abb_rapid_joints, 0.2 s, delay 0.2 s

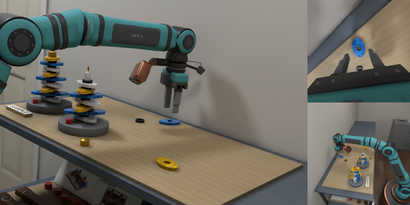R joints -5 27 66 0 87 -164, 919 78 67, 0 0 -100, -19 -98 0, 58. Base. Camera 61 -1079 417, 55 80 -23, 84 -54 11
MoveAbsJ [-5.2,26.8,66.2,-0.1,86.9,-164.0], vmax, fine, tool0;
g_MoveTo 57.7;
Set_base [0.0,0.0,0.0];

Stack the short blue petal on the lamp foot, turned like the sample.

MoveAbsJ [-5.2,26.9,70.6,-0.1,82.3,-163.4], vmax, fine, tool0;
Set_base [0.1,0.0,0.0];
